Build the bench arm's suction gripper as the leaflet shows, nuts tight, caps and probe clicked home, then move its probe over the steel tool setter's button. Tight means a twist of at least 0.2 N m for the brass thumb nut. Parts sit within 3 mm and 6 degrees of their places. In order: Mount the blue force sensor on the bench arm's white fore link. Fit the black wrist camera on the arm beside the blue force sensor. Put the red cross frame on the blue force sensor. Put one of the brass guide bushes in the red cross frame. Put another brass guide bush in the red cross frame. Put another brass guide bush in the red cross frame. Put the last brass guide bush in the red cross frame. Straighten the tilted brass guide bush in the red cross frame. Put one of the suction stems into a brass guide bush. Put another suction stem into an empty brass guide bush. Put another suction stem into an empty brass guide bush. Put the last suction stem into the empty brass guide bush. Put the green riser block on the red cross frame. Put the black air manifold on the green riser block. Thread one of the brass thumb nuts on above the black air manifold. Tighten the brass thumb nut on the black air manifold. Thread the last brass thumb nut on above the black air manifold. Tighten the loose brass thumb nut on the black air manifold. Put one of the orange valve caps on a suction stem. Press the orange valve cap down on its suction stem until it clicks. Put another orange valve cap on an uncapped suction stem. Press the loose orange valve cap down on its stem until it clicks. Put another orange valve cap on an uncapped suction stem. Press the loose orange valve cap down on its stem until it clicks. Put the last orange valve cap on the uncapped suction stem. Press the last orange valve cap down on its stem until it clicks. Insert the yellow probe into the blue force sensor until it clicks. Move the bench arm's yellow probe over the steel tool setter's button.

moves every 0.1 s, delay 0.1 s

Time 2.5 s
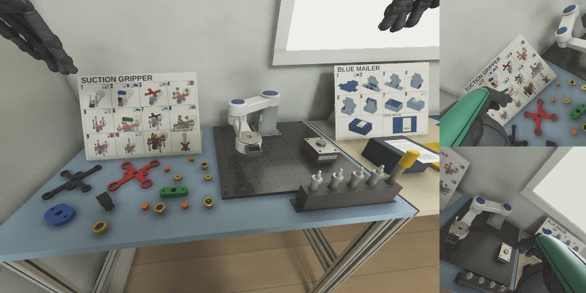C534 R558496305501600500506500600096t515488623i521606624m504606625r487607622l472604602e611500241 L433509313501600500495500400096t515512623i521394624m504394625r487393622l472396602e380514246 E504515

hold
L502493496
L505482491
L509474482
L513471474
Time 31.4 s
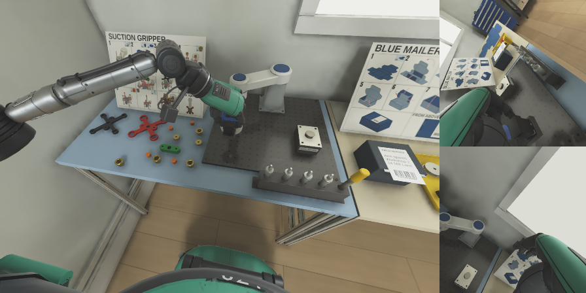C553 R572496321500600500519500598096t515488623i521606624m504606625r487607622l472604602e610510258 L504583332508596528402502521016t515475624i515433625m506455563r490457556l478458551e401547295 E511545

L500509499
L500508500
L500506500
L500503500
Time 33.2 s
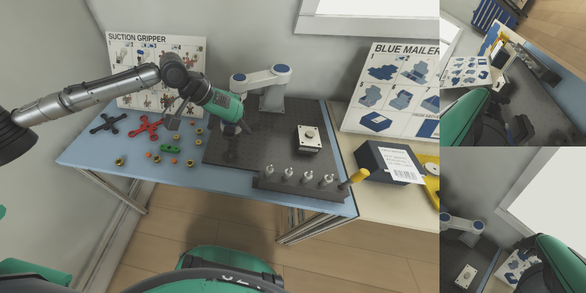C553 R572496321500600500519500598096t515488623i521606624m504606625r487607622l472604602e610510258 L504587332508596528402502521071t515512623i515394624m506457574r490459564l479461559e401548294 E511545

L499480500t500485500i500511501
L496467501500498500500t500488496i500512501e497486501
L490461504499494499500t500489490i500511494e494482499
L476465511497487497500t501488483i500512487
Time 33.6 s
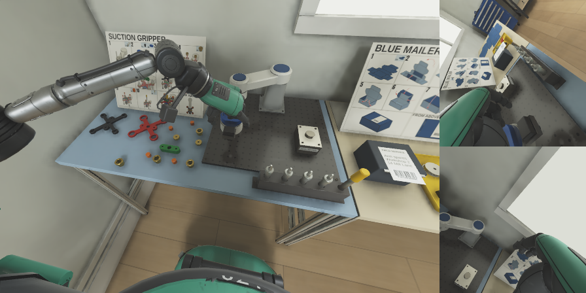C553 R572496321500600500519500598096t515488623i521606624m504606625r487607622l472604602e610510258 L503578333507596528402502519047t516495622i515408625m506457574r490459566l479461559e400543294 E511545

L463477518495481496500t501491486i501512483
L454491522494477495500t500495492i501510488
L452502522493475495500t499497497i500503494
L452509522493475496500t500497499i500503498
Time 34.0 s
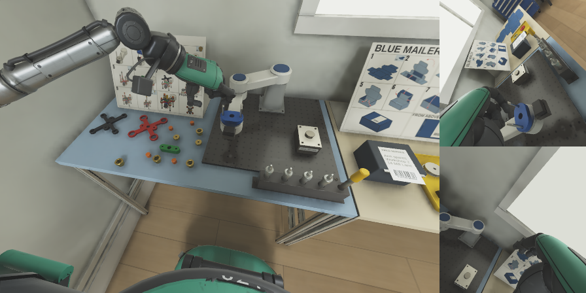C553 R572496321500600500519500598096t515488623i521606624m504606625r487607622l472604602e610510258 L487570340506597523401509490029t516484607i516424608m506457574r490459566l479461559e389540284 E511545

L453513522494475497500t500496499i500501499m500500499
L453514522495475497500t500498500i500502500m499500500
L453514523495474497500t500498500i500502500
L452514523495474498500t500501500i500501500
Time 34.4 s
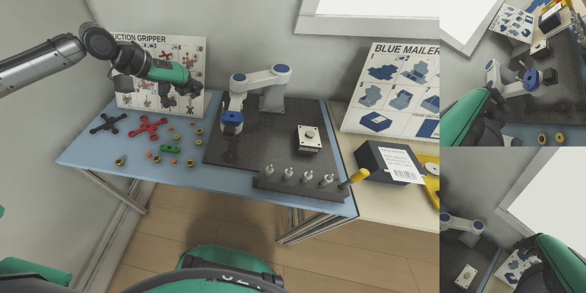C553 R572496321500600500519500598096t515488623i521606624m504606625r487607622l472604602e610510258 L467575349505599516412512454024t516480606i516425607m506457574r490459566l479461559e382538274 E511545

L453515522495475499500
L454516522495475499500t500501500m501500500
L455518521495476499500
L455522520496476500500
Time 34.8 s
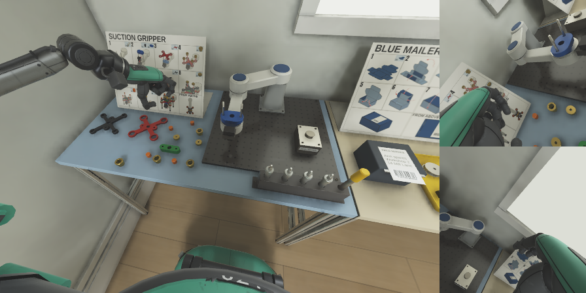C553 R572496321500600500519500598096t515488623i521606624m504606625r487607622l472604602e610510258 L447582358503600509435509424025t516481606i516426607m506457574r490459566l479461559e379537269 E511545

L458526520496477500500
L461531519496479501500
L465536517497481501500
L472540514498484501500e503506505
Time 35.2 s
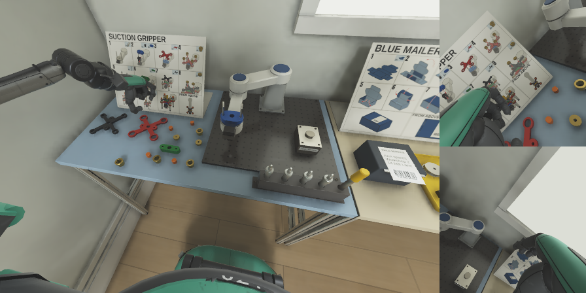C553 R572496321500600500519500598096t515488623i521606624m504606625r487607622l472604602e610510258 L431592366501600504460504409025t516481606i516426607m507457574r490459566l479461559e379538268 E511545

L478542510498488501500e504505507
L486539507499492501500e505508508
L493536504500495501500
L497530501
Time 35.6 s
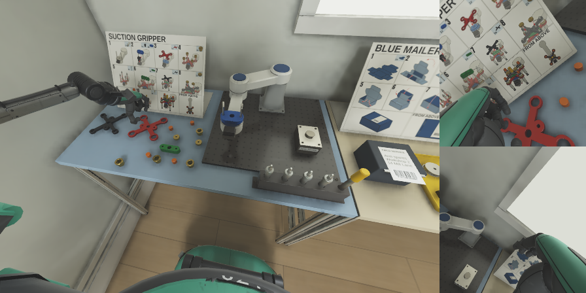C553 R572496321500600500519500598096t515488623i521606624m504606625r487607622l472604602e610510258 L421610370500600501478501402025t516481606i516426607m507457574r490459566l479461559e381542272 E511545

L499522500
L500512499
L501503500
hold
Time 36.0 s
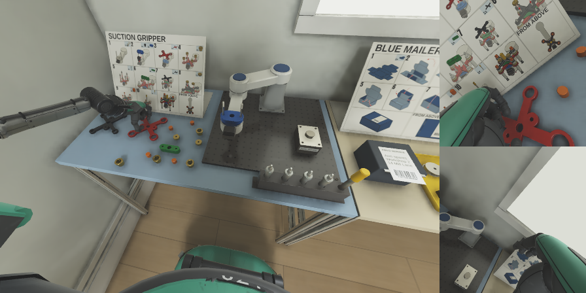C553 R572496321500600500519500598096t515488623i521606624m504606625r487607622l472604602e610510258 L420618370500600501480501402025t516481606i516426607m507457574r490459566l479461559e382544273 E511545

hold
hold
L500504500
L500509500
L500512499
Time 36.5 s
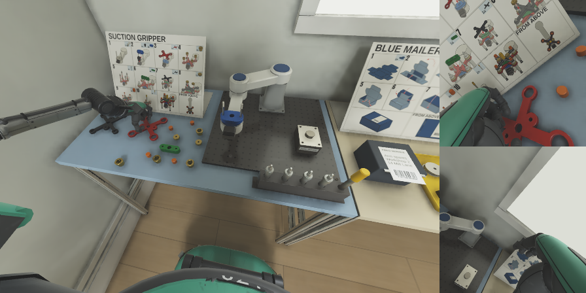C553 R572496321500600500519500598096t515488623i521606624m504606625r487607622l472604602e610510258 L420620371500600501479501402025t516481606i516426607m507457574r490459566l479461559e382545273 E511545

L499511499
L499508500
L500505500
hold
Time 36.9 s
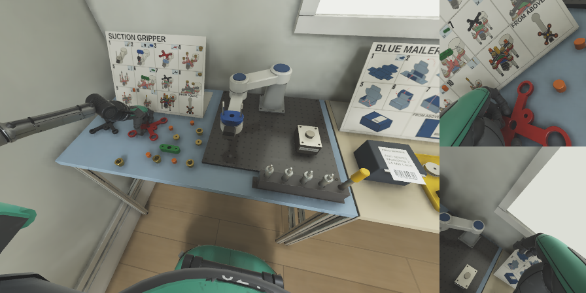C553 R572496321500600500519500598096t515488623i521606624m504606625r487607622l472604602e610510258 L420624370500600501479501402025t516481606i516426607m507457574r490459566l479461559e383546274 E511545

L500501500
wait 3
L500501499t501495500i501504500
L500502499
L500501500i501504501
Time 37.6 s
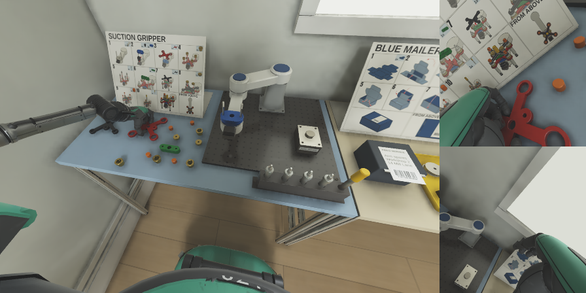C553 R572496321500600500519500598096t515488623i521606624m504606625r487607622l472604602e610510258 L420624370500600501479501402022t516479606i517428607m507457574r490459566l479461559e383546274 E511545

L500500500499499499500i500504501
Lt500498500i500504500
L500501500500500500500t500499500i499500500
Lt500499499i500502499
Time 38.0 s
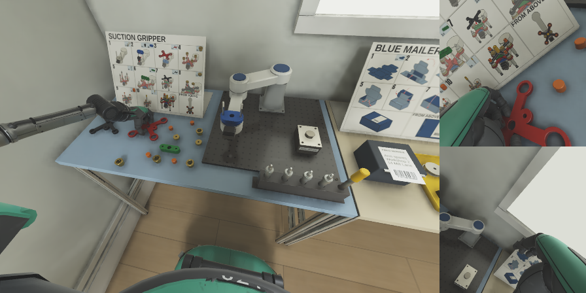C553 R572496321500600500519500598096t515488623i521606624m504606625r487607622l472604602e610510258 L420624371501600500480501402018t517476606i517431608m507457574r490459566l479461559e383546274 E511545

Lt501496498i501505498m500500497r500500497l500500498
L500499499t501495498i501506498
L500490499t500498499i500503499m500500497l501500497
L500478500t499499500m500500497r500500497
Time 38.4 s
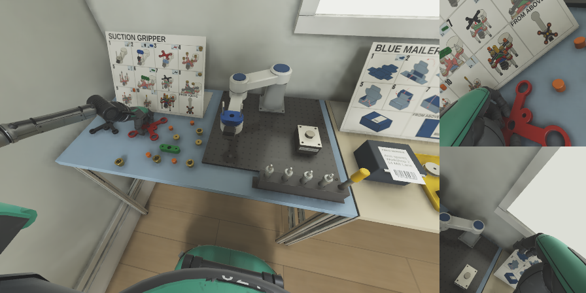C553 R572496321500600500519500598096t515488623i521606624m504606625r487607622l472604602e610510258 L420624370500600501480501402017t517476606i517432607m507456572r490459564l479461558e383546274 E511545

L502462500m500500497l501499498
L505452499t500499499m500500497r500500497l500500498
L511447497t500498498i500504499m500500497r499500497l500500498
L516446496t501497498i501504499m500500497l500500498
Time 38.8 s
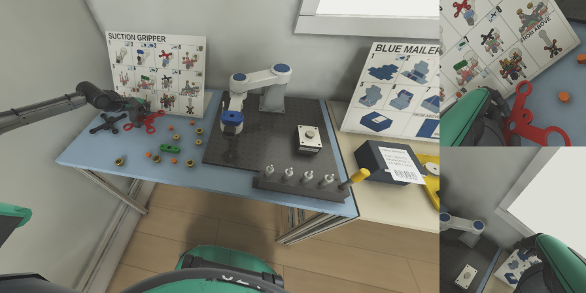C553 R572496321500600500519500598096t515488623i521606624m504606625r487607622l472604602e610510258 L422608370500600501480501402017t517476606i517432607m507456568r491459560l479460555e380541271 E511545

L524448493t500496498i501505498m500500497r500499497l500499498
L531452491i501506498m500500497r500499498l500499498
L537459489t500495498i501507497m500499498r500499498l500499498
L542464488m500499498r500499499e508496515
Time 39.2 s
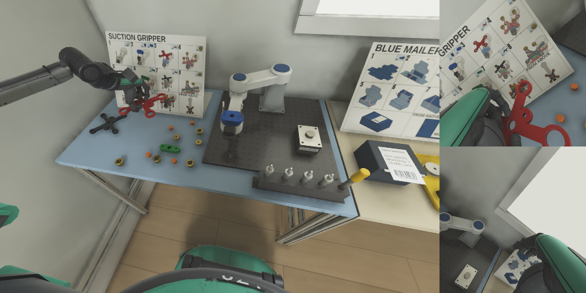C553 R572496321500600500519500598096t515488623i521606624m504606625r487607622l472604602e610510258 L432587367500600501480501402016t517475606i517431607m507456564r490459557l478459552e381538272 E511545

L547470487m500499499r500499499l500499499
L550475486r500499499
L552481484
L553485484
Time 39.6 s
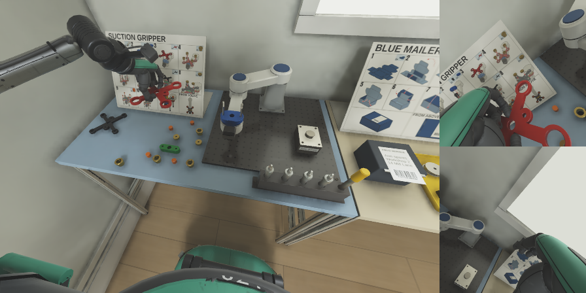C553 R572496321500600500519500598096t515488623i521606624m504606625r487607622l472604602e610510258 L452576361500600501480501402017t517475606i517432607m507455563r490458556l478458551e386538280 E511545

L553488484
L554490484e528501530
L554490484500499500500e531500530
L553490484e535500530
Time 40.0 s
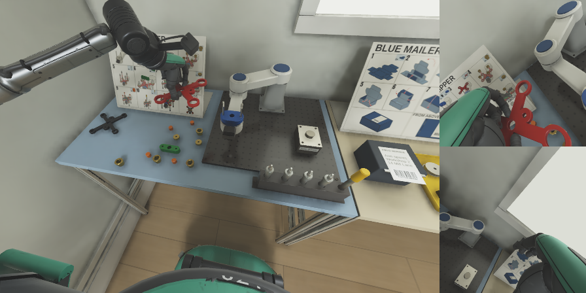C553 R572496321500600500519500598096t515488623i521606624m504606625r487607622l472604602e610510258 L475571354500600501480501402017t517475606i517432607m507455563r490458556l478458551e397540292 E511545

L553491484e537500528
L551492485e539499526
L545494487e536499521
L537500488e531501515
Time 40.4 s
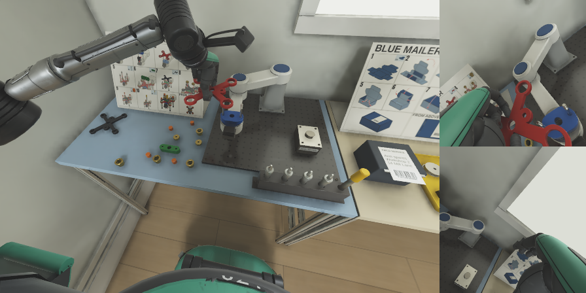C553 R572496321500600500519500598096t515488623i521606624m504606625r487607622l472604602e610510258 L497568348500600501481501402017t517475606i517432607m507455563r490458556l478458551e413539303 E511545

L525506492
L512512496
L504511498
hold
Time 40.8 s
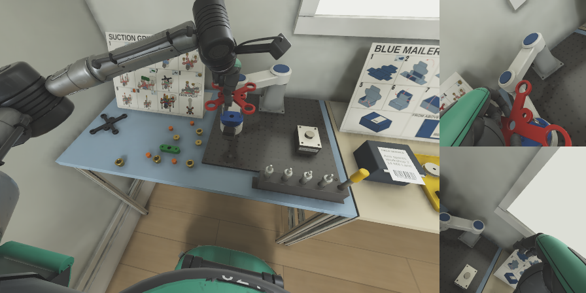C553 R572496321500600500519500598096t515488623i521606624m504606625r487607622l472604602e610510258 L506572346500600501481501402017t517475606i517432607m507455563r490458556l478458551e418541306 E511545

hold
hold
hold
hold
L500502499499502500500
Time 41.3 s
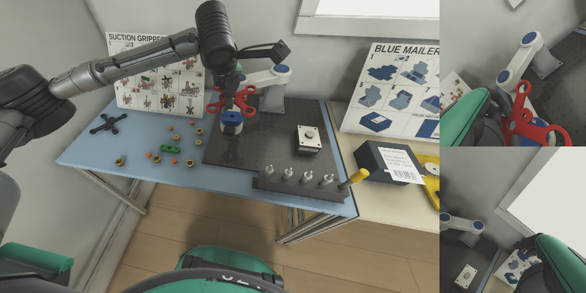C553 R572496321500600500519500598096t515488623i521606624m504606625r487607622l472604602e610510258 L506572345500600501481501402017t517475606i517432607m507455563r490458556l478458551e418542306 E511545

L500506499499504499500
L500507500499503499500
L499506500
L500505500
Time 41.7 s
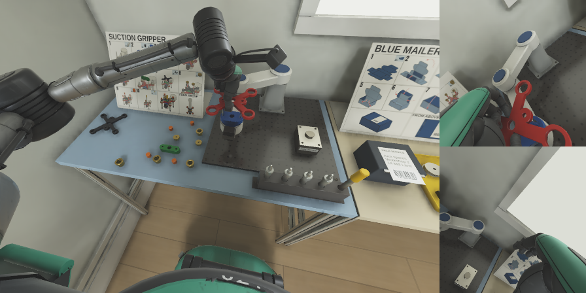C553 R572496321500600500519500598096t515488623i521606624m504606625r487607622l472604602e610510258 L506574345501600499478500403017t517475606i517432607m507455563r490458556l478458551e417543305 E511545

L500506500
L500507500
L499509499
L500510499
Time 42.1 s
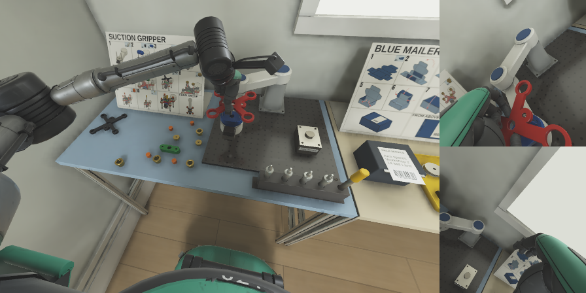C553 R572496321500600500519500598096t515488623i521606624m504606625r487607622l472604602e610510258 L506578345501600499478499403017t517475606i517432607m507455563r490458556l478458551e417544304 E511545

L500510500500500502500
L501510500502500508500
L501510500504500514500
L501509499504500516500
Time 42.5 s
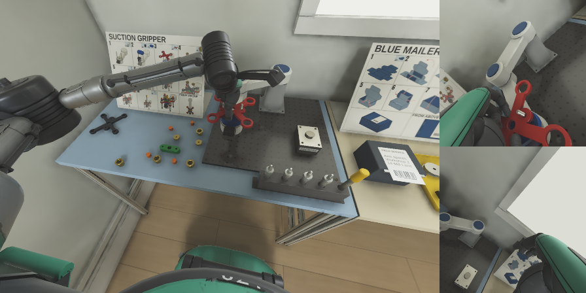C553 R572496321500600500519500598096t515488623i521606624m504606625r487607622l472604602e610510258 L506583345491600502478499403017t517475606i517432607m507455563r490458556l478458551e421545306 E511545

L501508499504500516500e521493508
L500510499504500515500e521493507
L500510499503500514500
L500507500502500509500
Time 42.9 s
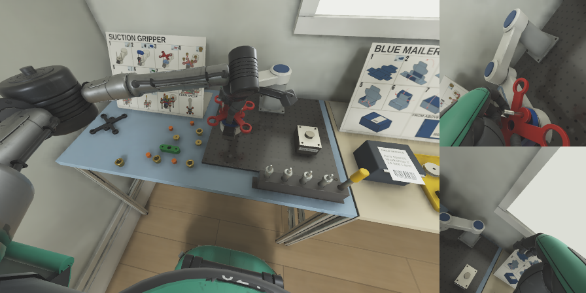C553 R572496321500600500519500598096t515488623i521606624m504606625r487607622l472604602e610510258 L506586346469595507478500403017t517475606i517431607m507455563r490458556l478458551e430543309 E511545

hold
hold
L499501500t499496499i501505499
L499502500t499499500i500502500
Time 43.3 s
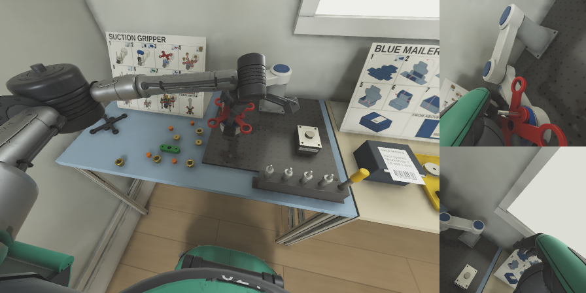C553 R572496321500600500519500598096t515488623i521606624m504606625r487607622l472604602e610510258 L506587346467594508478500403017t518475606i517431607m507455563r490458556l478458551e431543309 E511545

L499501500t500501500i500499500
L499498500t500502500
L499490500t500502500i500498500
L498479500t500503500i500498500
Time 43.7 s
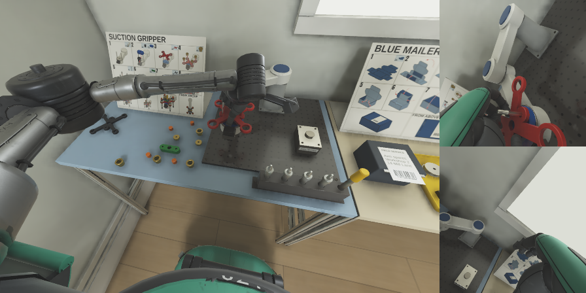C553 R572496321500600500519500598096t515488623i521606624m504606625r487607622l472604602e610510258 L505586346466594508478500403019t518477606i517430607m507455563r490458556l478458551e431543309 E511545

L489471501499501499500t499505500i499494500m500500502r500501502l500501501
L476470503499502498500t498508502i498492502m500501506r500503503l500500503
L461485504498503497500r500502506l500501504
L450503506497504496500i499496502m500500506r500501504l501503504e446500479
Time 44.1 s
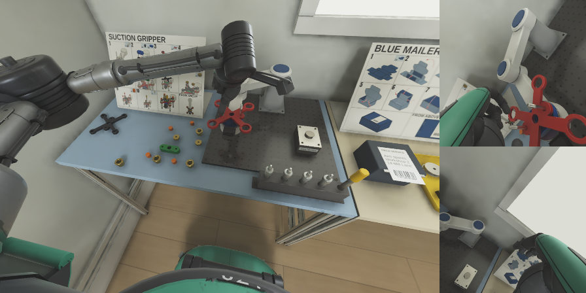C553 R572496321500600500519500598096t515488623i521606624m504606625r487607622l472604602e610510258 L498575346469595508475500403029t516484608i516423608m507456567r490460558l478459553e425539308 E511545

L445515507497504495500m500500506r500500503l501502505e442503471
L445519506498504495500i500499500r500500502e446504466
L446519504498504496500r500500502e450502462
L447520502498504496500r500500502l500500502
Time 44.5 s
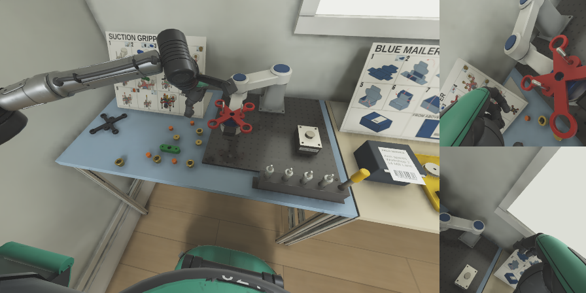C553 R572496321500600500519500598096t515488623i521606624m504606625r487607622l472604602e610510258 L473583349476597506469498405033t516486608i515420609m507456574r490460563l479461558e397540293 E511545

L447520499498504495500r500500502
L447520496498505495500r500500502
L447520492498505494500
L448521488498504494500
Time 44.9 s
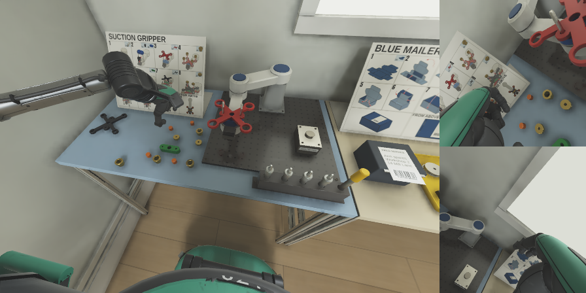C553 R572496321500600500519500598096t515488623i521606624m504606625r487607622l472604602e610510258 L451591348483598505462498408033t516486608i515420609m507456574r490460565l478461560e381538272 E511545

L449521484498504495500
L451521481498505495500
L452521477498505495500
L453521475498504495500
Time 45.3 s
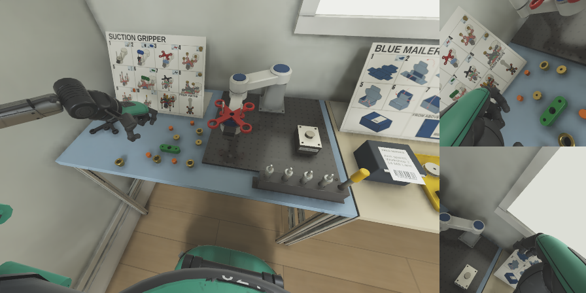C553 R572496321500600500519500598096t515488623i521606624m504606625r487607622l472604602e610510258 L430600339491600503456498410033t516486608i515420609m507456574r490460565l478461560e373531252 E511545

L455521474498504495500e496485462
L457521475499504495500e498490465
L463520478499504495500e500492475
L470520482499503496500
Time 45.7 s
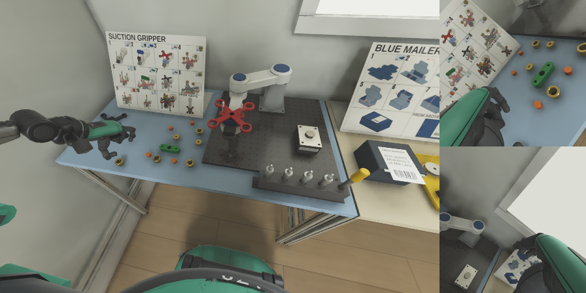C553 R572495321500600500519500598096t515488623i521606624m504606625r487607622l472604602e610510259 L413609329498600502450500413033t516486608i515420609m507456574r490460565l478461560e372525238 E511545

L481521489499502498500
L491519495
L498512498
hold
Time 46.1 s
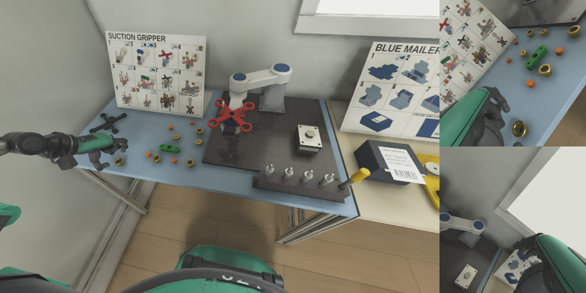C553 R572495321500600500519500598096t515488623i521606624m504606625r487607622l472604602e610510258 L407616326500600501449501414033t516486608i515420609m507456574r490460565l478461560e372525237 E511545

L500500499
hold
Lt500497498i500503498
L500504501500501500500t501495498i501505498
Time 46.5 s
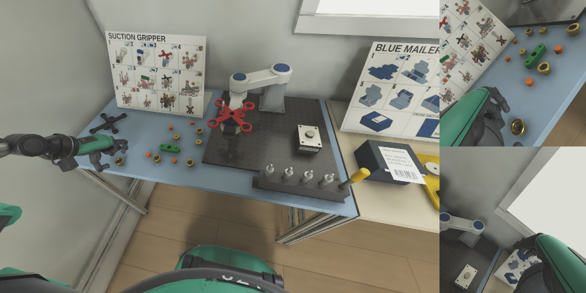C553 R572495321500600500519500598096t515488623i521606624m504606625r487607622l472604602e610510258 L407616326500600501449501414033t516486608i516420609m507456574r490460565l478461560e372525237 E511545

L500509501
L500511501t501495500i501504500
L500510500t500496500i500505500
L500508500i500505500
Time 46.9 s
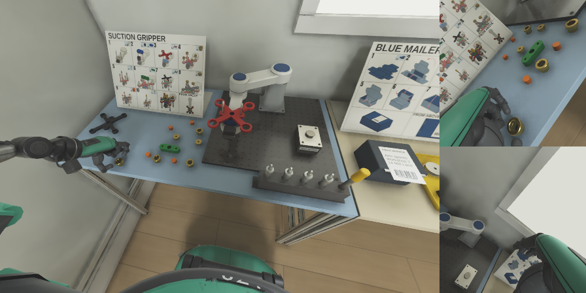C553 R572495321500600500519500598096t515488623i521606624m504606625r487607622l472604602e610510258 L407621326500600501448501414023t517479607i517427608m507456574r490460565l478461560e372526239 E511545

L500505500t500498500i500505500
Li501505500
Lt501499500i501505500
Lt501497500i501505500
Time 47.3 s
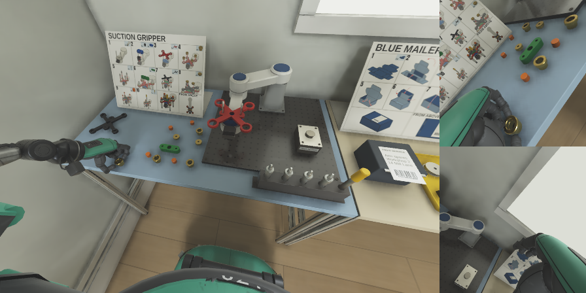C553 R572495321500600500519500598096t515488623i521606624m504606625r487607622l472604602e610510258 L407622326500600501448501415017t517477607i517433608m507456574r490460565l478461560e372527240 E511545

Lt500496499i500505500
Lt500496500i500505500
Lt500499499i500501499
Lt500497499i501503498m500500499r500499499l500500498
Lt500494498i501505497m500500497r500500497l501500497
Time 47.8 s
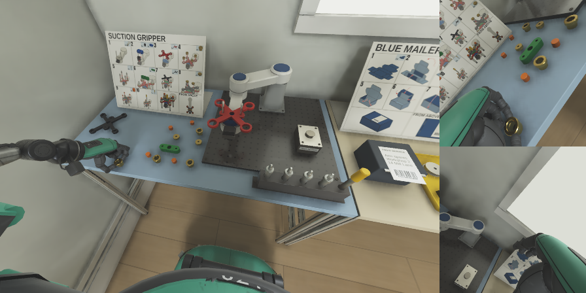C553 R572495321500600500519500598096t515488623i521606624m504606625r487607622l472604602e610510258 L407622326500600501448501414014t517475607i518436608m507456574r490460565l478461560e372527240 E511545

L500498500i501506497
L502490501t500494498i501508497m500500497r500500497l501499497
L507481502m500500497r500500497
L520475507m500500497l500500498
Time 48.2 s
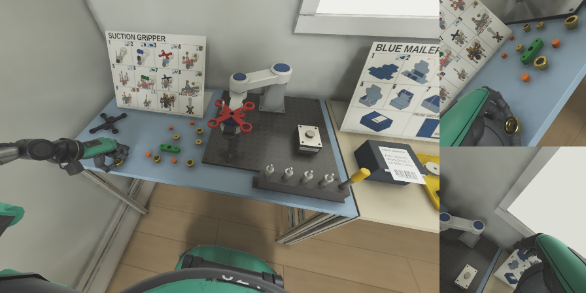C553 R572495321500600500519500598096t515488623i521606624m504606625r487607622l472604602e610510258 L408620326500600501448501414012t517473607i518436608m507456571r491460562l479461557e372526240 E511545

L532474512m500500497r500500497l500500498
L542475516
L547476517m500500497r500499497l500499498
L548476518
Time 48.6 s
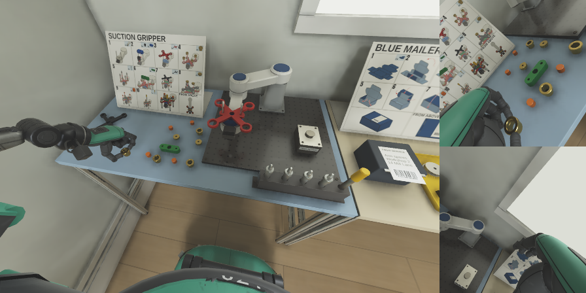C553 R572495321500600500519500598096t515488623i521606624m504606625r487607622l472604602e610510259 L420610331500600501448501414012t517473607i518436608m507456567r491460559l479460554e372526242 E511545

L548476518
L549477518m500499498r499499499l500499498
L549477518
L548477518
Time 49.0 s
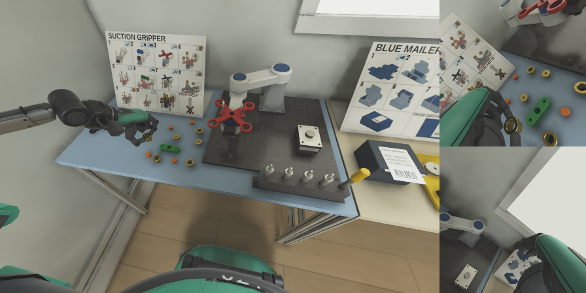C553 R572495321500600500519500598096t515488623i521606624m504606625r487607622l472604602e610510258 L443599339500600501448501414012t517473607i518436608m507455564r490459557l478459552e375534259 E511545

L548477518m500500499r500499499e517511542
L548477518
L548476518
L548478517
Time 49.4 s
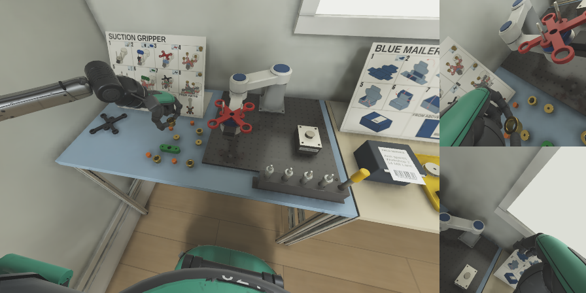C553 R572496321500600500519500598096t515488623i521606624m504606625r487607622l472604602e610510258 L463590347500600500448500414012t517473607i518436608m507455563r490458556l478459551e384539277 E511545

L548477517
L547477517
L546478517e536497535
L541483515e534495529
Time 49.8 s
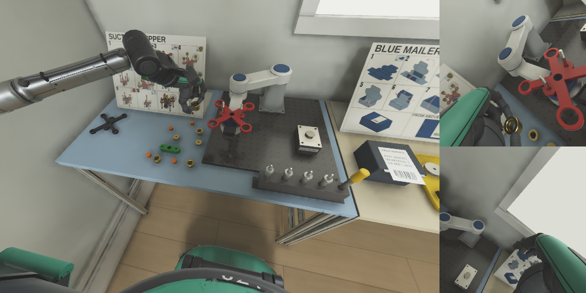C553 R572496321500600500519500598096t515488623i521606624m504606625r487607622l472604602e610510258 L483581354500600500448500414012t517473607i518436608m507455563r490458556l478459551e398540294 E511545

L535490512
L523501508
L512509505
L504509502
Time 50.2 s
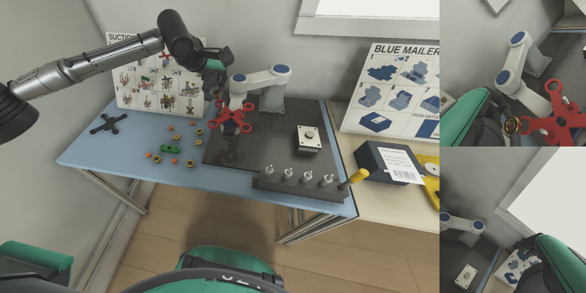C553 R572496321500600500519500598096t515488623i521606624m504606625r487607622l472604602e610510258 L496578359500600500448500414012t517473607i518436608m507455563r490458556l478459551e407540300 E511545

hold
L500500499
hold
hold
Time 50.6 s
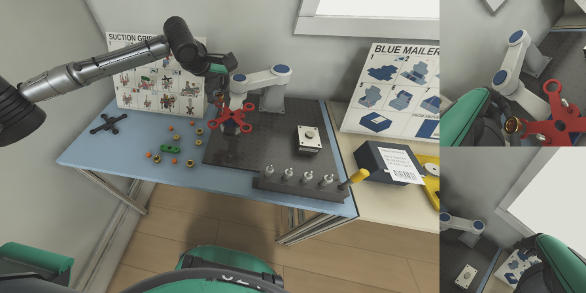C553 R572496321500600500519500598096t515488623i521606624m504606625r487607622l472604602e610510258 L497580360500600501448501414012t517473607i518436608m507455563r490458556l478459551e408541300 E511545

hold
L500502500502500502500
L501504499503500503500
L501505499
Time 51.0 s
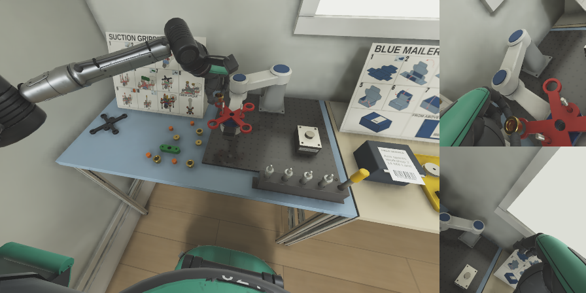C553 R572496321500600500519500598096t515488623i521606624m504606625r487607622l472604602e610510258 L497581360498600503448501414012t517473607i518436608m507455563r490458556l478459551e408541301 E511545

L500505500501500501500
L499505500
L500505500
L500505500
